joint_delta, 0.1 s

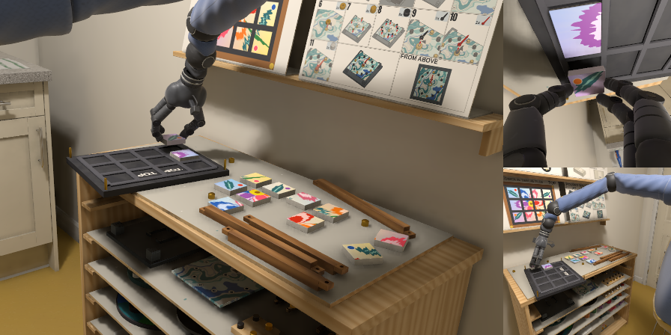R joints 104 24 -119 93 -38 13 18, 861 57 77, 12 44 -89, -85 51 14, 46, tips 0 -36 176, 15 38 178, -15 28 176. Torso joints 641. Base. Camera -245 -902 493, 80 50 -33, 55 -83 7

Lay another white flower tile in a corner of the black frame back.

R489502499494505498495485t500508498i500488498m500500500
